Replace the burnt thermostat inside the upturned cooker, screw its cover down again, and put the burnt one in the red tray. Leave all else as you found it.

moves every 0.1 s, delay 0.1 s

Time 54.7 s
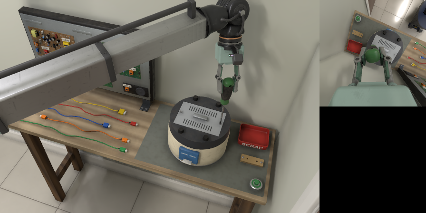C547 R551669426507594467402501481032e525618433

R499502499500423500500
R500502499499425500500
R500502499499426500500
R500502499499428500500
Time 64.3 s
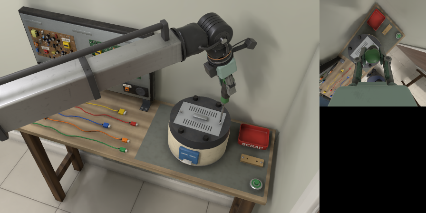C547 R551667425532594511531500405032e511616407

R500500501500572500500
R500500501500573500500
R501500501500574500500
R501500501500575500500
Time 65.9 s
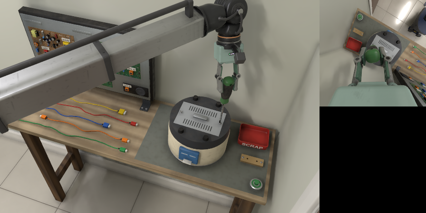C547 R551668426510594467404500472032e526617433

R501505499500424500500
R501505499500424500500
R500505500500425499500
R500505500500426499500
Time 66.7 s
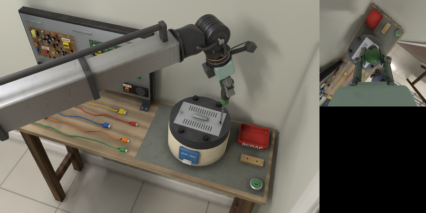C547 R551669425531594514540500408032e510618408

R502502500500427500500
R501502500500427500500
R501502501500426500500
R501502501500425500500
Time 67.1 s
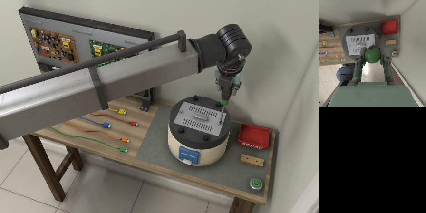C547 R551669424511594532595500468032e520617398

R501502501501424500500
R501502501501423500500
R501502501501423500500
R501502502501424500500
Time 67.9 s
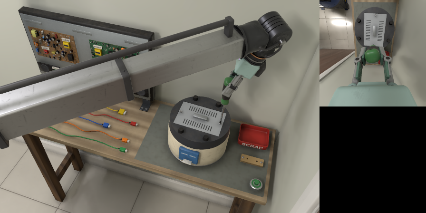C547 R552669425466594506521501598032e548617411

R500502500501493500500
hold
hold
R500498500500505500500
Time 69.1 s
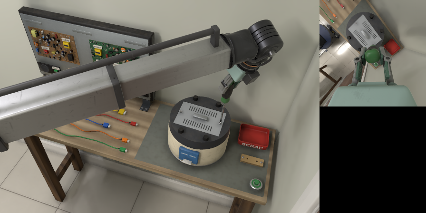C547 R552667424486594531591500542032e538615400

R499500500501574501500
R499500500501574501500
R499500500500574501500
R499500501500573500500
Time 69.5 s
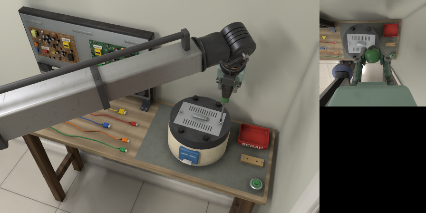C547 R551667425514594532591501459032e522616397

R499500501500572500500
R499500502500571500500
R499500501500571500500
R500500501500571500500
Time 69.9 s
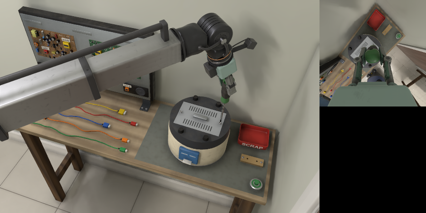C547 R551667425532594511531500405032e510616407

R500500502500573499500
R501500502500574499500
R501500502500574500500
R501499501500574500500
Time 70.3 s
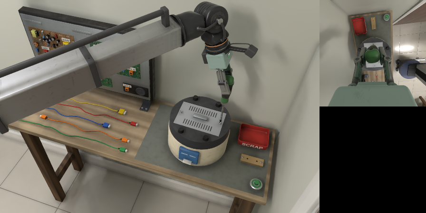C547 R551667425530594483450500414032e511616422

R501499501500574500500
R501499501500574500500
R501500501500573500500
R502501501500555500500
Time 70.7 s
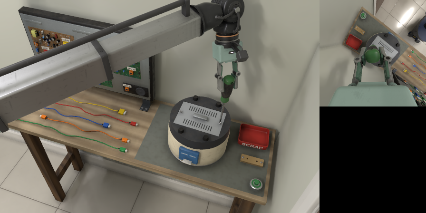C547 R551667426507594466402500481032e524615432

R501502501499532500500
R500504501
R499507500500502500500
R499506499500481500500
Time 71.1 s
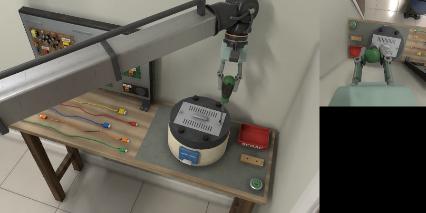C547 R552668426493594466402500519032e533616434

R499504499501457500500
R498502499500437500500
R498502499500427500500
R499502499500424500500
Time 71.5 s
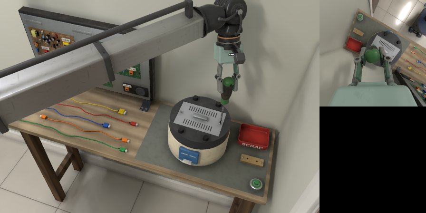C547 R551669426510594467404501472032e526617433

R499502499500424500500
R500502499500425500500
R500502499499426500500
R500502499499427500500
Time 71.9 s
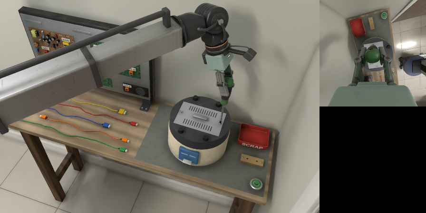C547 R551669425532594487459501409032e512617423

R500502499500427500500
R501502499500427500500
R501502499500427500500
R501502500500427500500
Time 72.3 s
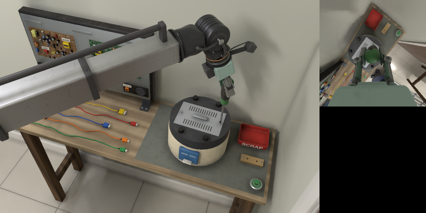C547 R551669424531594515540501408032e510617408

R502502500500427500500
R502502500500427500500
R502502501500426500500
R501502501501425500500
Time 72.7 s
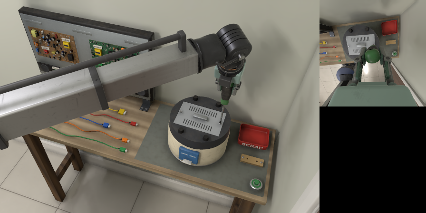C547 R551669424510594532595501468032e520617398

R501502501501424500500
R501502501501423500500
R501502501501423500500
R501502502501424500500
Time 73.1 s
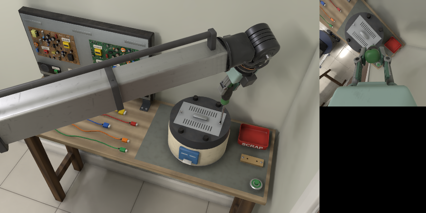C547 R552669424482594529586500552032e537617399

R502502502501424501500
R502502502501435501500
R502502501501457501500
hold
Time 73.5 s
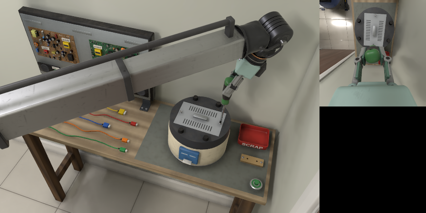C547 R552669425466594507522501598032e548617411

hold
hold
hold
R500498500500505500500
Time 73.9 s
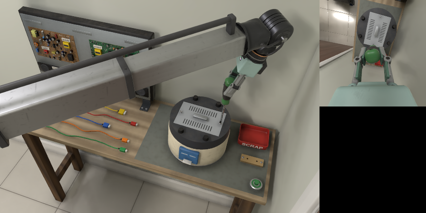C547 R553669425465594503511500599032e549617414

R499494500500513500500
R499492500500532500500
R498493499501551499500
R498497499500566500500
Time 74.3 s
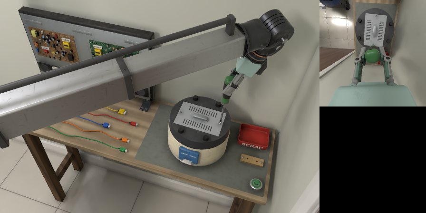C547 R552667425467594510532501595032e548616411

R498499498501572500500
R498499499501574500500
R498499499501574500500
R498499500500574501500
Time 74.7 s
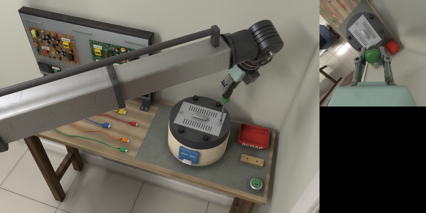C547 R552667424486594532591500541032e538615399

R499500500500574501500
R499500501500574501500
R498500501500573500500
R498500501500573500500
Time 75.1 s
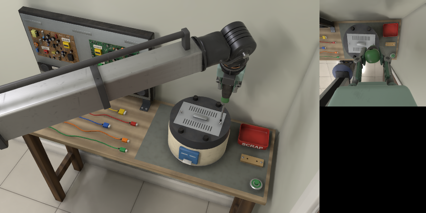C547 R551667425514594531591501458032e522615397

R499500501500572500500
R499500501501571499500
R500500501500571499500
R500500501500571500500
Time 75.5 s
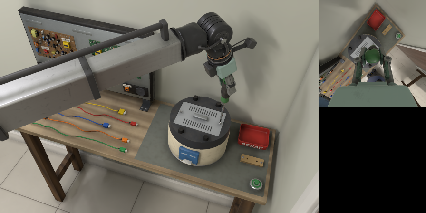C547 R551667425533594511531500405032e510616407

R500500502500573500500
R501500502500574500500
R501500502500574500500
R501500501500574500500
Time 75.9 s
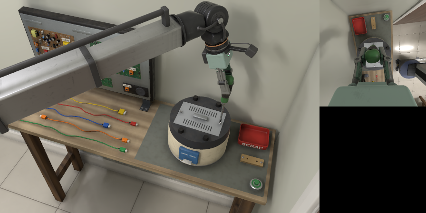C547 R551667425530594483450500414032e511616422

R501500501500574500500
R501499501500574500500
R502499501500573500500
R501500501499555500500
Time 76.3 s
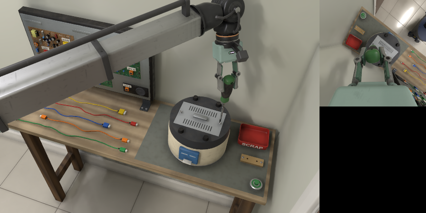C547 R551667426507594467402500481032e524615432

R501502501499532500500
R500504501
R500507500500502500500
R499506499500481500500
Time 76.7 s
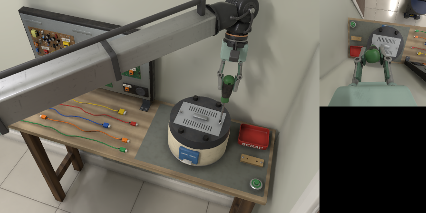C547 R552668426493594466402500519032e533616434

R498504499501456500500
R498502499501437500500
R498502499500428500500
R499502499500425500500
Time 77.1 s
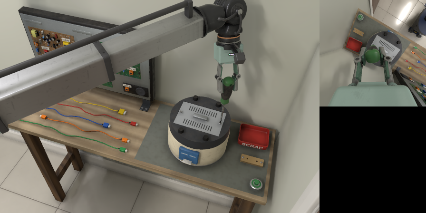C547 R551669426510594467404501472032e526617433

R499502499500424500500
R500502499500424500500
R500502499499425500500
R500502499499427500500
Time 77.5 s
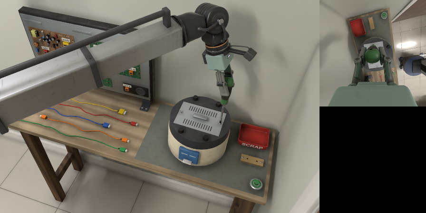C547 R551669425532594487459501409032e512617423

R500502499499427500500
R501502499500428500500
R501502499500427500500
R501502500500427500500
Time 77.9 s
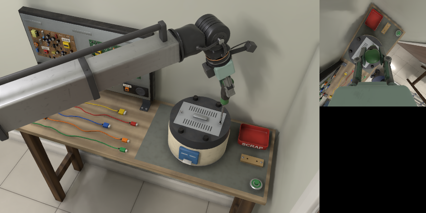C547 R551669425531594514540501408032e510617408

R501502500500427500500
R501502500500427499500
R502502500500426500500
R502502501501425500500
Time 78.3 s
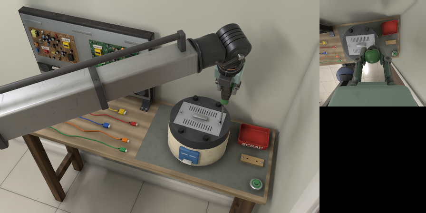C547 R551669424511594532595500468032e520617398

R502502501501424500500
R501502501501424500500
R501502502501423500500
R501502502501423500500
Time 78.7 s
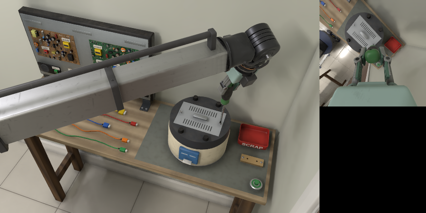C547 R552668424482594529586500551032e537617399

R502502502501423500500
R502502502501435501500
R502502501501458501500
hold
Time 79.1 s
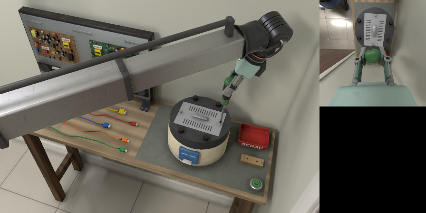C547 R552668425466594507521501598032e548617411

R500502500501493500500
hold
hold
R500498500500504500500
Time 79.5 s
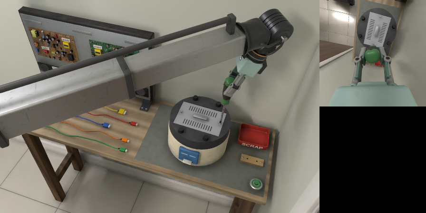C547 R552668425465594503511501599032e549617414

R500494500500513500500
R499492500500532500500
R498493499501552500500
R497497499501566500500
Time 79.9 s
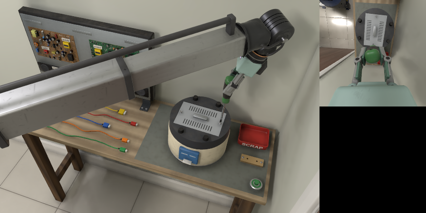C547 R552667425467594510532501595032e548616411

R498499499501572500500
R498499499500574500500
R498499499500574500500
R498500500500574500500
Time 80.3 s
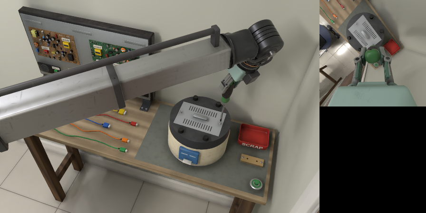C547 R552666425486594531591500541032e538615400

R499500499500574500500
R499500500501574500500
R499500501501574500500
R498500501501573500500
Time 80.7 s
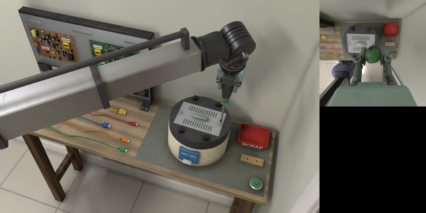C547 R551667424514594531591500458032e522615397

R499500501500572500500
R499500501500571500500
R500499502500570500500
R500499502501571500500
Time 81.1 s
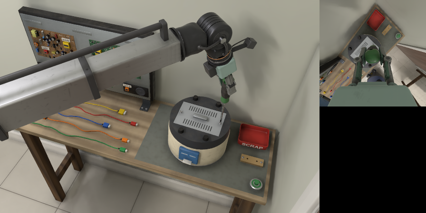C547 R551667425533594510531500405032e510616407

R500500502501573500500
R500500501500574500500
R501500501500574500500
R501500501500574500500
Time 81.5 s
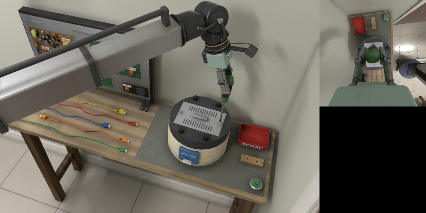C547 R551667425530594483450500413032e511615421

R501500501500574500500
R501500501500574500500
R502500501499573500500
R502500501499555500500
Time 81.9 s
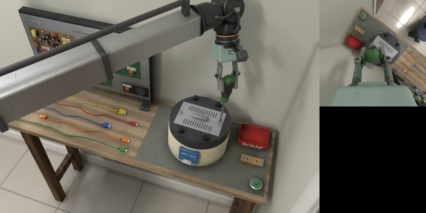C547 R551667426507594467402500481032e523615432

R501501501499532500500
R500504501
R499507501500502500500
R499507500500481500500
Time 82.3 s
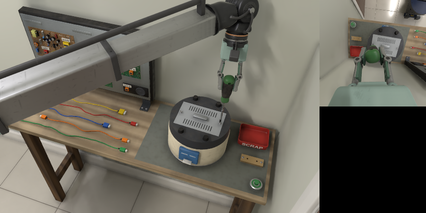C547 R552668426493594466402500519032e533616434

R499504499501458500500
R498502499501438500500
R498502499501429500500
R499502499500426500500
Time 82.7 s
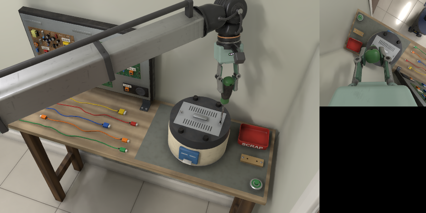C547 R551668426510594467404501473032e526617433

R499502499500426500500
R500502499500426500500
R500502499500426500500
R500502499499427500500
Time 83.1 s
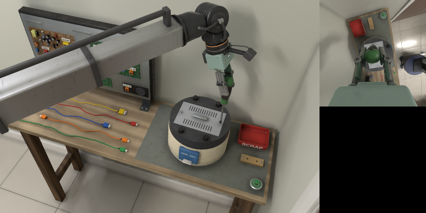C547 R551668425532594486456501410032e512617423

R500502499499428500500
R501502499500429500500
R501502499500429500500
R501502499500428500500
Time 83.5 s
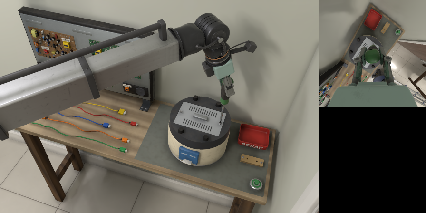C547 R551668425532594513536501407032e509617409

R501502499500427499500
R501502500500426499500
R502502500500426500500
R502502501500426500500
